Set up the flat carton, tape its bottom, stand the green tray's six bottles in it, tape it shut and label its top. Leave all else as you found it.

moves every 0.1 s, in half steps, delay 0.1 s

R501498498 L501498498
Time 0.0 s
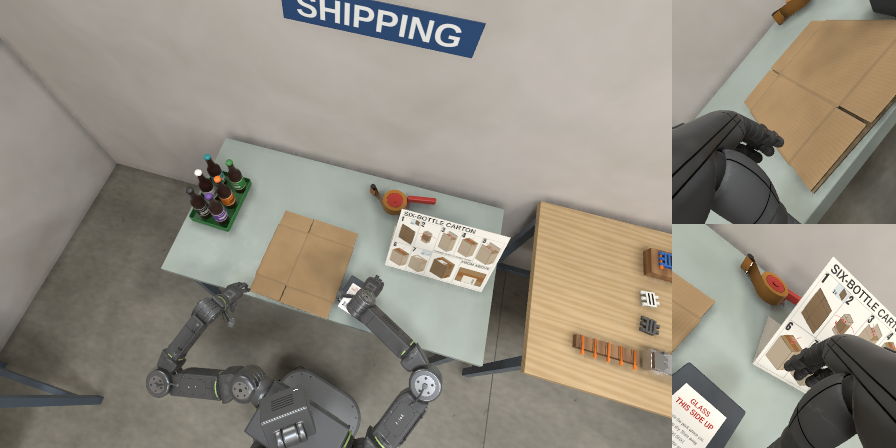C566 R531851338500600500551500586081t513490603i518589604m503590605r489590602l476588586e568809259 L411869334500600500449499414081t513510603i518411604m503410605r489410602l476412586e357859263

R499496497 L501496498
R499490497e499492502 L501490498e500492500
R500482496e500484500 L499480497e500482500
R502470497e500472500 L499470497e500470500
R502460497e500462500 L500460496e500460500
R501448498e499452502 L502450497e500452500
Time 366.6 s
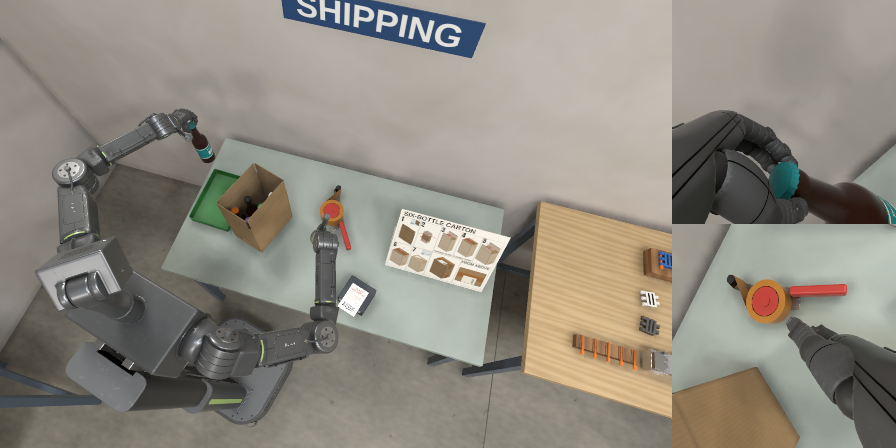C566 R475828394426535558552584515025t546587563i522620581m504629586r485622582l466603572e488795288 L367795480493598519471516406022t511477604i520443605m504443604r492464547l482465543e311749395

L554356453499514502500t503477491
L566364444499518502500
L578374437500522500500
L591392426500526500500e532460510
L600410420500528500500e534464509
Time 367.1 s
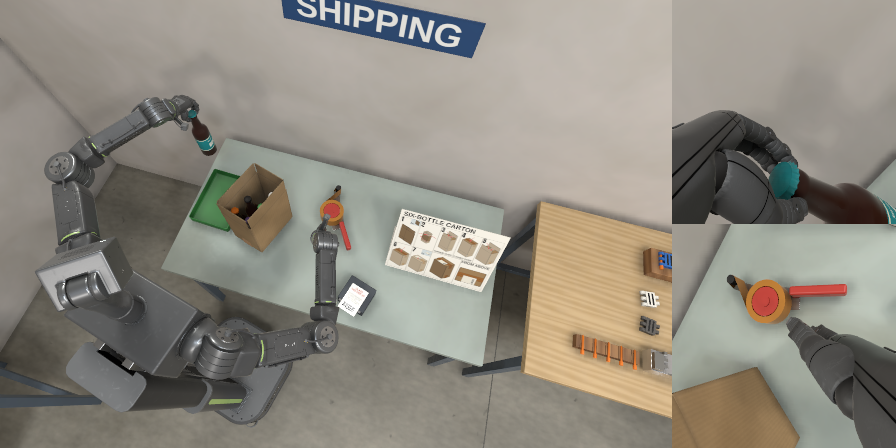C566 R475828394427535558552584515025t546587563i522620581m504629586r485622582l466603572e488795288 L377772473495598519463516409021t511477604i520443605m504443605r492464547l482465543e311741395

L609436412500532500500e542468511
L616458409500532500500e542480511
L619478406500534500500e548488513
L621490404500532500500e555494514
L621498404498528499500e562494514
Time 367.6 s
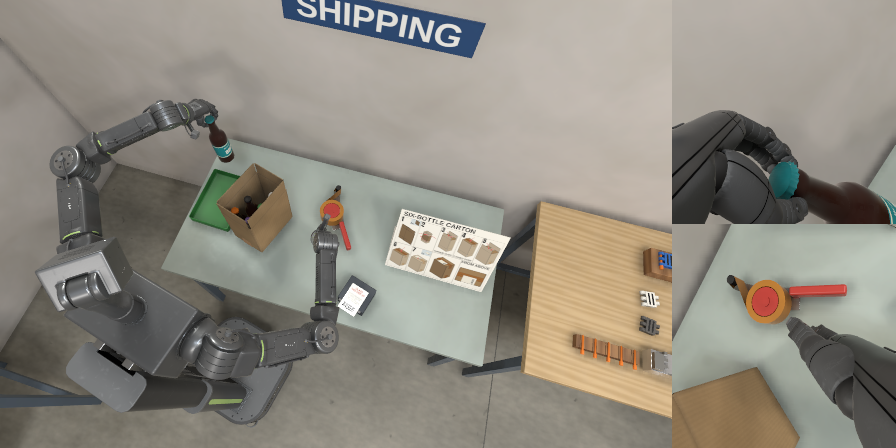C566 R475828394427535558552584515025t546587563i522620581m504629586r485622582l466603572e488795288 L400761456499598520444516419021t512477604i520443605m504443605r492464547l482465543e318736397

L618502405498524499500e569494513
L603504415e570494512
L582504433e560496508
L553500455e544496505
hold
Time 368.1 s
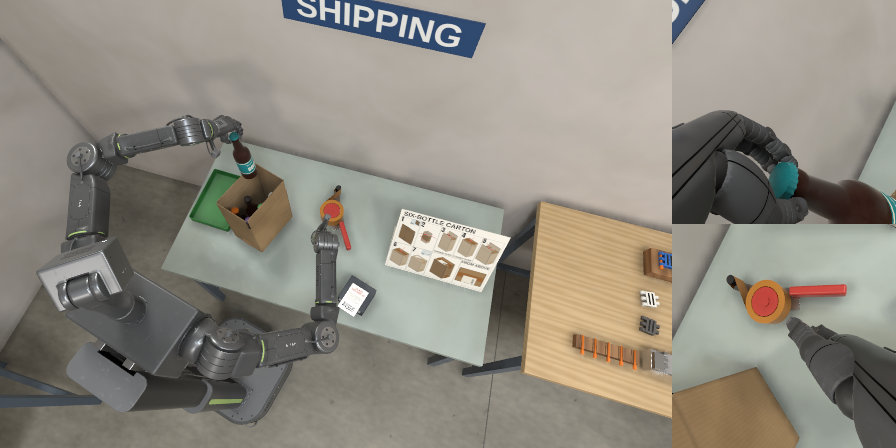C566 R475828394426535558552584515025t546587563i522620581m504629586r485622582l466603572e488795288 L420762441501598520434515426021t512477604i520443605m504443605r492464547l482465543e329735400

hold
L499496495
hold
hold
hold
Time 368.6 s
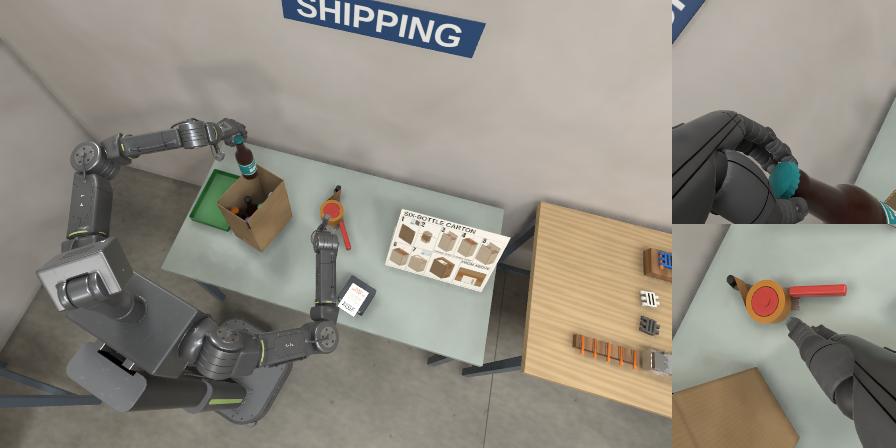C566 R475828394427535558552584515025t546587563i522620581m504629586r485622582l466603572e488795288 L422762439501598520434516427021t512477604i520443605m504443605r492464547l482465543e332734400

hold
L498496496
Lt504477491m501511496
hold
L498496496
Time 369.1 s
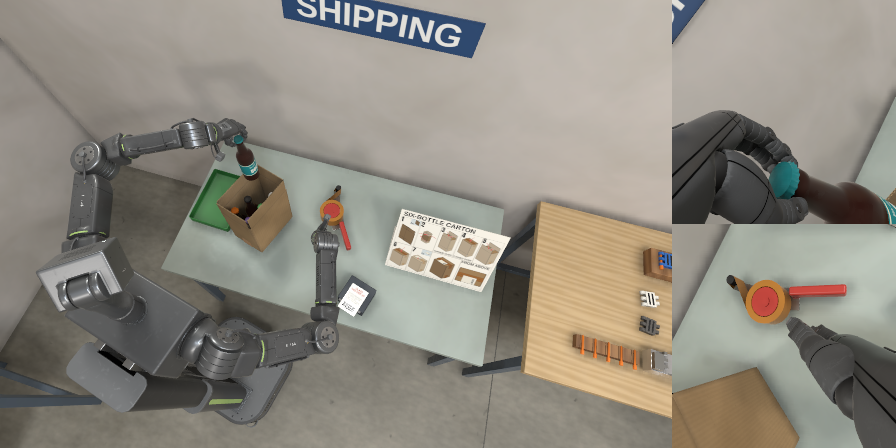C566 R475828394426535558552584515025t546587563i522620581m504629586r485622582l466603572e488795288 L423762439501598519434516427021t512477604i520443605m504443605r492464547l482465543e332734400

hold
hold
L500516496
L500538496
L501574498
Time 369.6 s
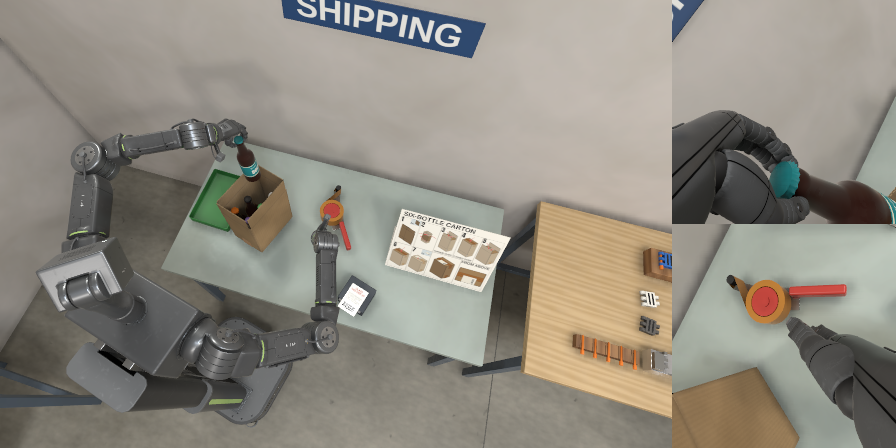C566 R475828394426535558552584515025t546587563i522620581m504629586r485622582l466603572e488795288 L423764439501598519434516427022t513477604i520443605m505443605r492464547l482465543e332735400

L503598499
L502616504e502554504
L501620510e504552505
L500620516e511554502
L499618518e512558500
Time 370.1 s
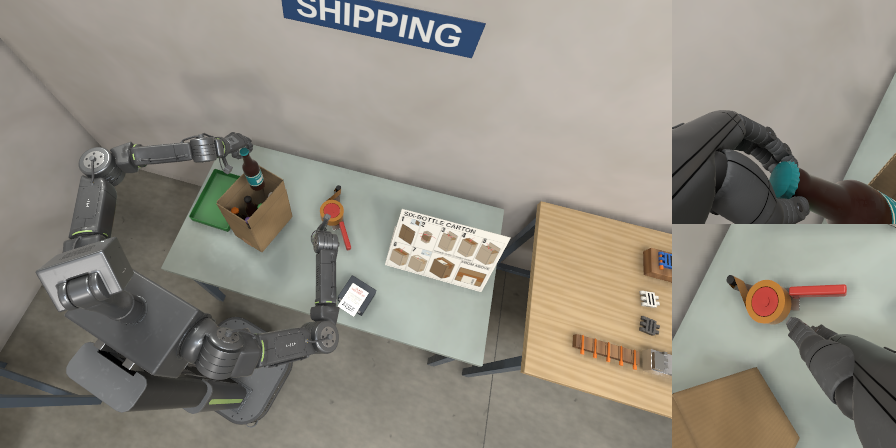C566 R475828394427535558552584515025t546587563i522620581m504629586r485622582l466603572e488795288 L423781441501598519434515427022t513477604i520443605m505443605r492464547l482465543e332743401

L498618515e513560498
L497618510e515556498
L498620503e515558495
L498620499e516558493
L499620497e521562492
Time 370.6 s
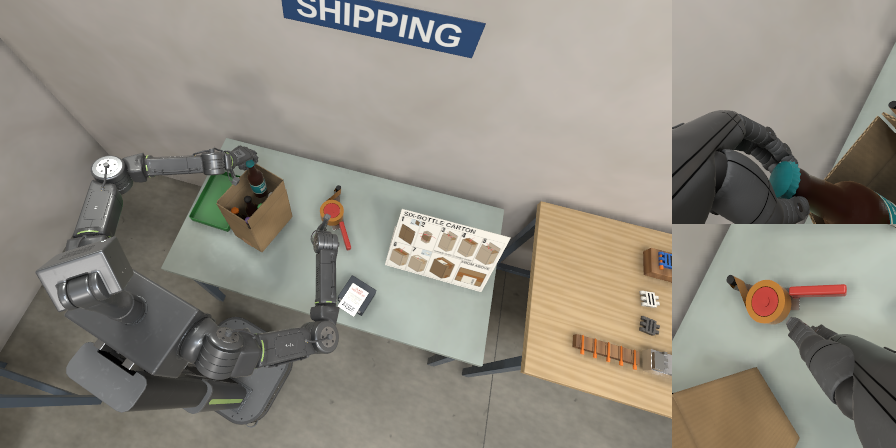C566 R475828394427535558552584515025t546587563i522620581m504629586r485622582l466603572e488795288 L423807444501598519434515427022t513477604i520443605m505443605r492464547l482465543e334754400

L499622495e521560489
L499620495
L499620495
L498618496503494499500
L499614495501492498500
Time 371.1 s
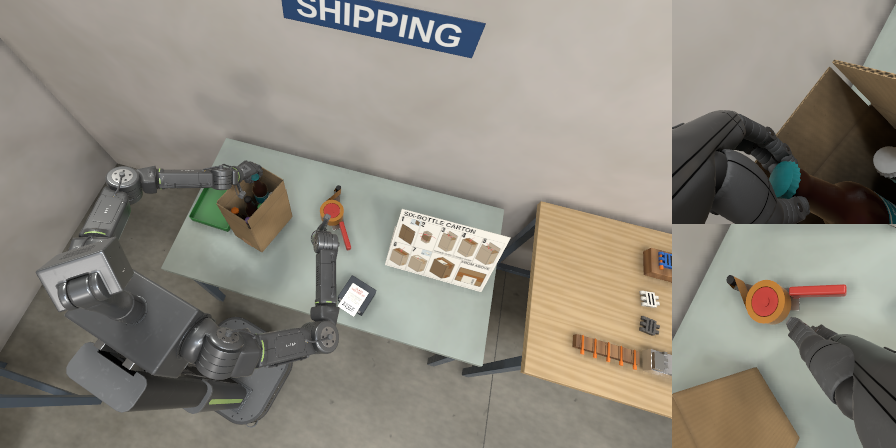C566 R475828394427535558552584515025t546587563i522620581m504629586r485622582l466603572e488795288 L423831444501598519434515427022t513477604i520443605m505443605r492464547l482465543e337765398

L499596495500490500500
L498574496
L497552498e526528488
L495536501e519516492
L492522505
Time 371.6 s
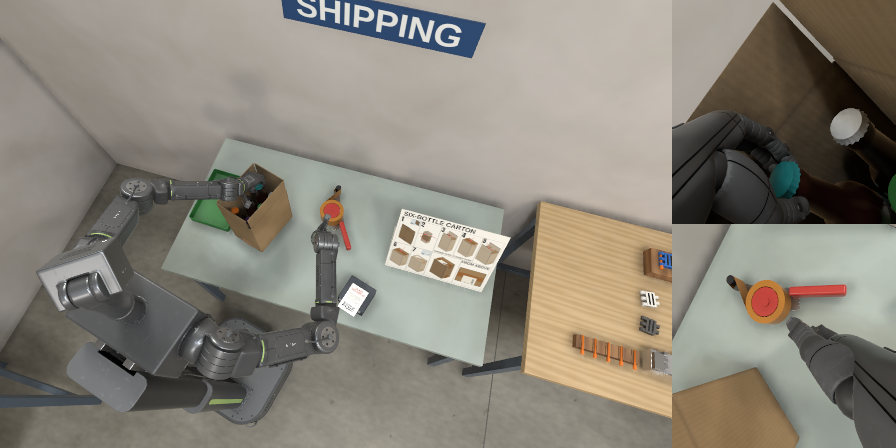C566 R475828394427535558552584515025t546587563i522620581m504629586r485622582l466603572e488795288 L423848444500598519437515424022t513477604i520443605m505443605r492464547l482465543e343776395

L491512507
L492504505
hold
L495498501501500498500
hold
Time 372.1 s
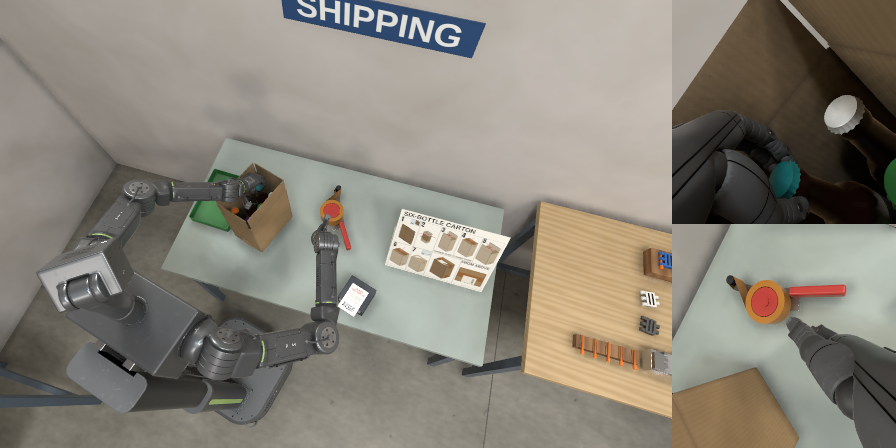C566 R476828394427535558552584515025t546587563i522620581m504629586r485622582l466603572e489795288 L423851445500598520437515424022t513477604i520443605m505443605r492464547l482465543e344777394

hold
hold
L496498500t502482494i498510497m500508497
Lt500494498i499503499m500503499
Lt500501500i500499500m500499500
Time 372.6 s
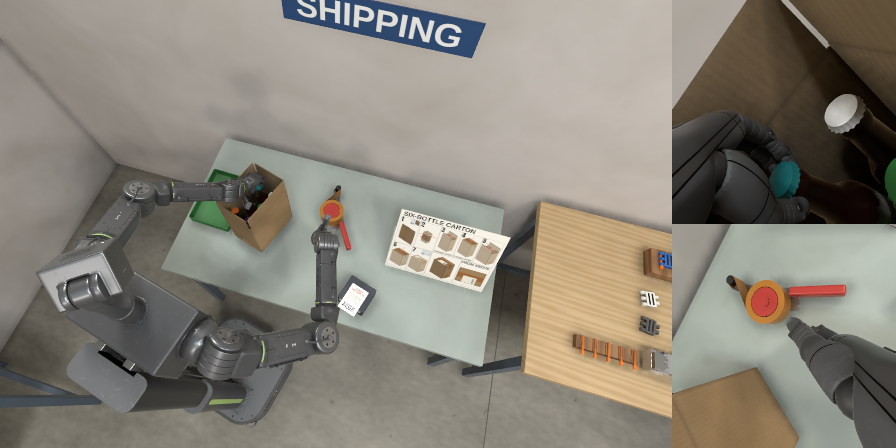C566 R476828394426535558552584515025t546587563i522620581m504629586r485622582l466603572e488795288 L422851445500598521437516424022t513478604i520443605m505443605r492464547l482465543e344778394

L497498498t500501500i500499500
Lt500501500i500498500m500498500
Lt500501500i500498500m500498500
Lt500506500i500494500m500494500r500501501l500501501
Lm500494500r500501504l500501502
Lm500494499r500501503l500502506
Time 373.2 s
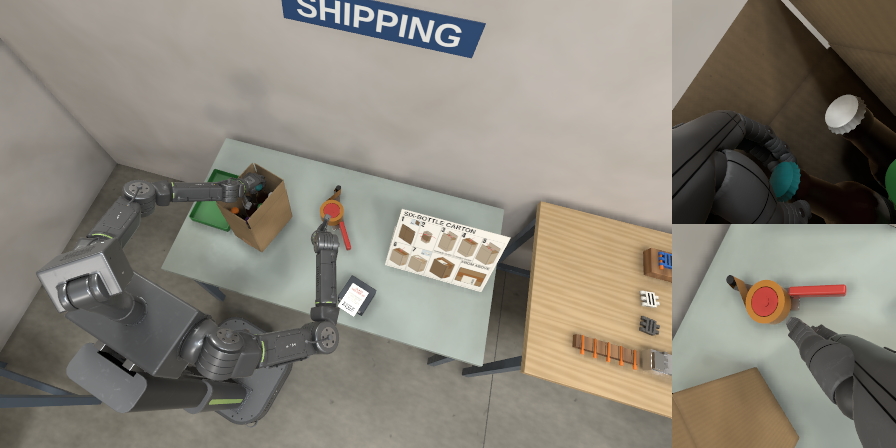C566 R476828394426535558552584515025t546587563i522620581m504629586r485622582l466603572e488795289 L423851445500598521437516424030t513481604i520439605m505439605r492464547l482465543e344778394

Li499500500r500501506l500501505
Lm500495500l501502506
Li500501500l501501506
Lm500495500r500500502l500500505
Lm500495500
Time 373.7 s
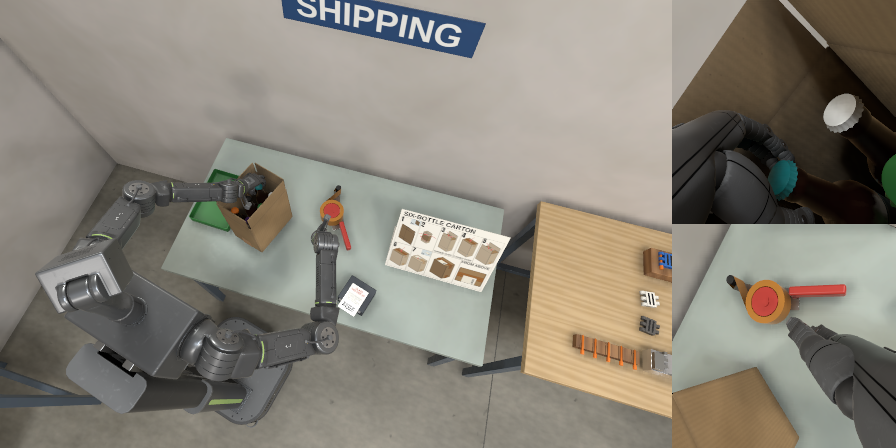C566 R475828394426535558552584515025t546587563i522620581m504629586r485622582l466603572e488795289 L422851445500598521437516424037t513486604i520436605m505436605r492466554l483468550e344778394

L496496502l500500503
L496488502l500500502
L496474502
L497450501
L497426498l499499500
L496400491498502499500m500497500
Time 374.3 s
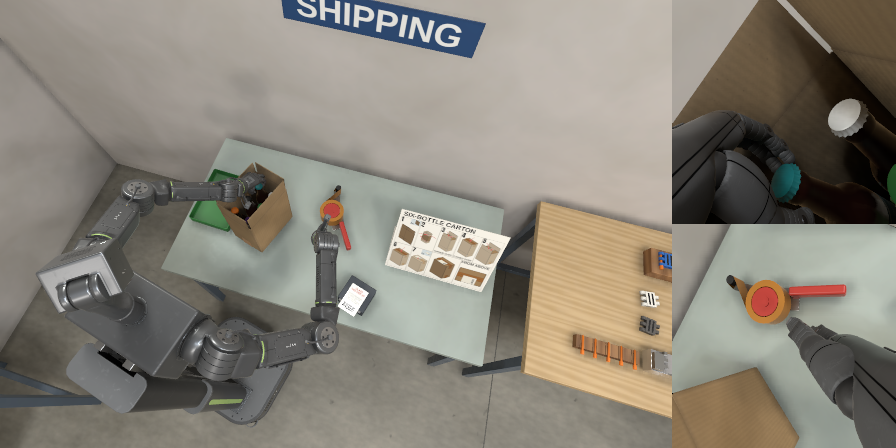C566 R476828394426535558552584515025t546587563i522620581m504629586r485622582l466603572e488795289 L422848445500598521437516424038t513486604i520436605m505434605r492466556l483468554e343777395

L497380486498504499500l499499499e467432524
L495366481499506502500m500500501l500500498
L496362479499508502500m500503500l500500497
L497378477m500504500
L498400480497506501500
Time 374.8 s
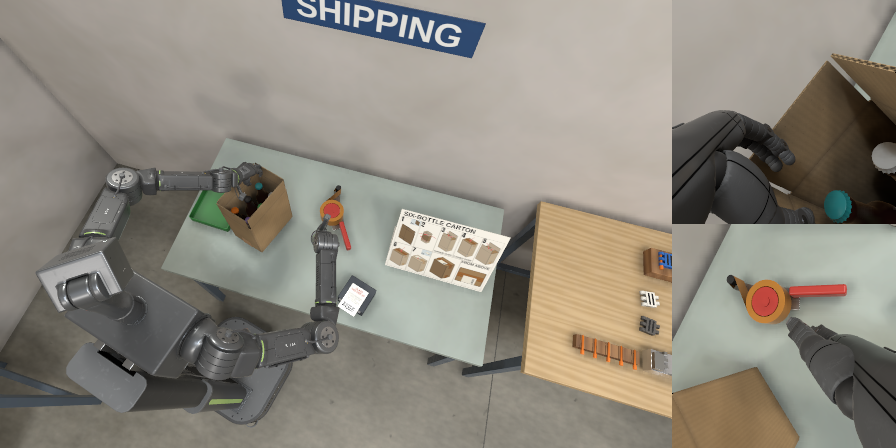C566 R475828394426535558552584515025t546587563i522620581m504629586r485622582l466603572e488795289 L422827443501598521436516425039t513486604i520436605m505432606r492466556l482467552e336765398

L499434486m500502500
hold
L499484495500502500500
hold
hold
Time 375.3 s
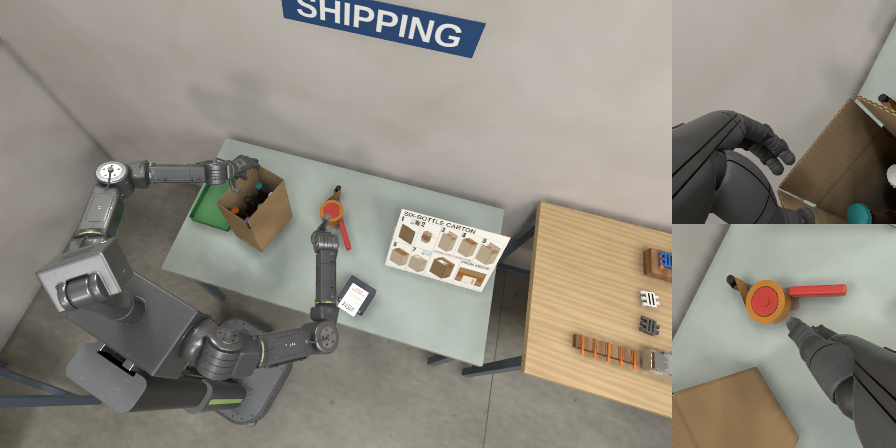C566 R475828394426535558552584515025t546587563i522620581m504629586r485622582l466603572e488795289 L422815441501598520434516427037t513486604i520436605m505436605r492466556l482467551e333759400

hold
hold
Lt500505501i500492500m500497500r500500501
Lt500520500i499477497m500484499r499499513l500501503
Lt498534494i498467492m499472496r497480535l499494525
Lt499536487i498464485m498461487r496447539l494464537
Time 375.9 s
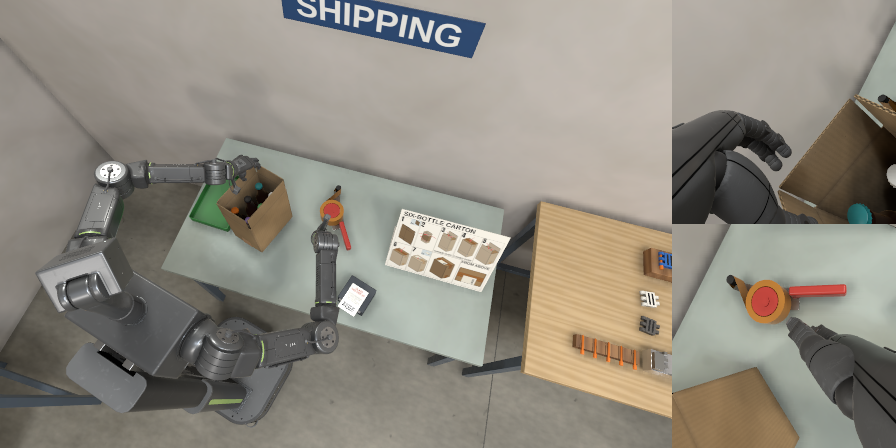C566 R475828394427535558552584515025t546587563i522620581m504629586r485622582l466603572e488795289 L422814441502598520433516427051t512492605i520427605m505431605r492467559l482467551e333759400

Lt499527485i498475487m498471488r497425517l491433519
Lt500513490r500442497l491437496
Lt502505495m500493495l497464484
Lt502502497r501492494l501489490
Lt501501499l502496496
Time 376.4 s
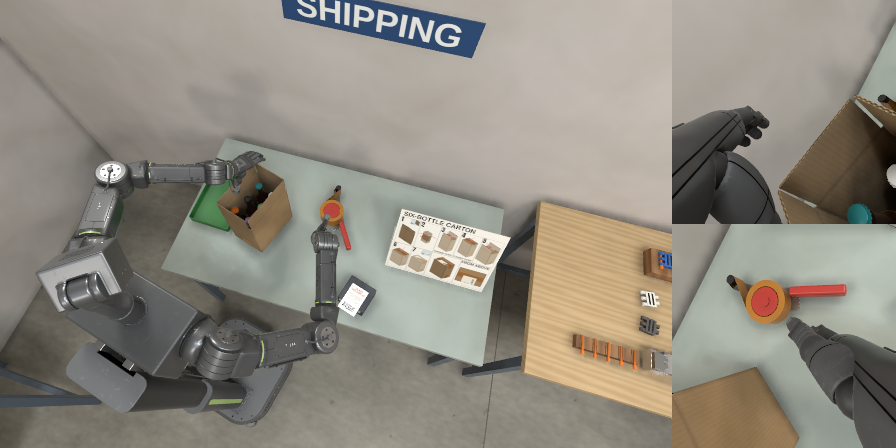C566 R475828394427535558552584515025t546587563i522620581m504629586r485622582l466603572e488795289 L422814441502598520433516427081t512531590i518390590m503391592r489391589l473399574e333759400

R497498498501492494500 L498498496500502496500l501497497
R492498498506484487500 L497498493501506491500
R487498499510470476500 L495498490502510485500l500499498
R483498501514460469500 L494498487501514479500
R480498502515454463500 L492498486500518477500
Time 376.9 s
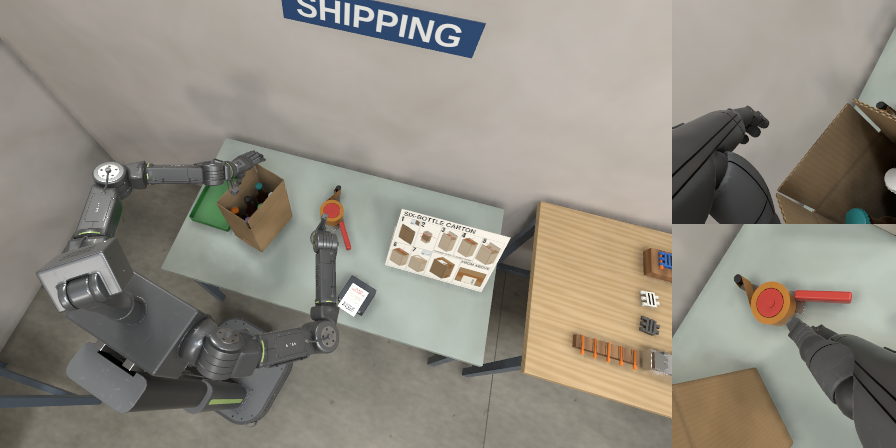C566 R474828394424539552556580522025t546587563i522620581m504629586r485622582l466603572e489795289 L422814440507598520432519429081t513531589i517390590m504390591r489389587l474396571e331760399

R478500501517450461500 L494496487498520476500
R479500499517450461500 L494498487496520476500
R479500499517448461500 L494496487493522477500
R479498499517450461500 L495496485491522480500
R478498501518448459500 L492496486490522482500e484484500
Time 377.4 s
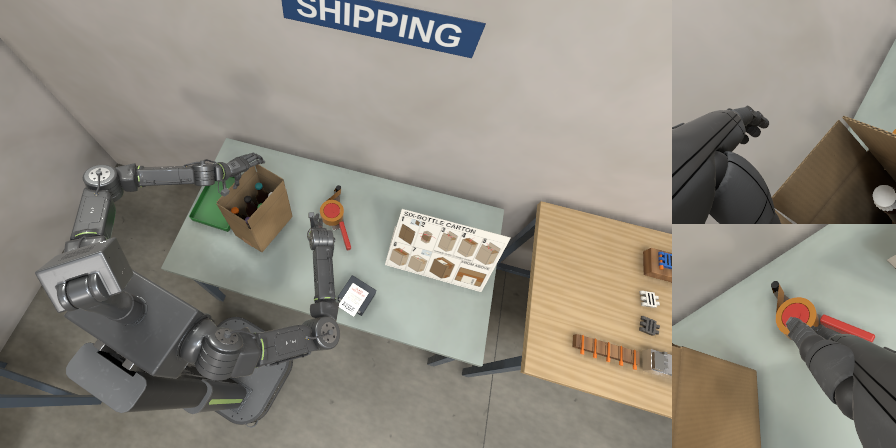C566 R471829394422554532562561549025t546587563i522620581m504629586r485622582l466603572e489793291 L422814438524596516427529438081t513531589i517390590m504390591r489389587l475397572e324762398

R478498501518448459500 L494496487488518486500
R478498501518448459500 L495494490487514490500
R479498499517448461500 L495494492486510496500
R479498499517450461500 L497494493487506502500
R479498499517450461500 L496496495486502508500
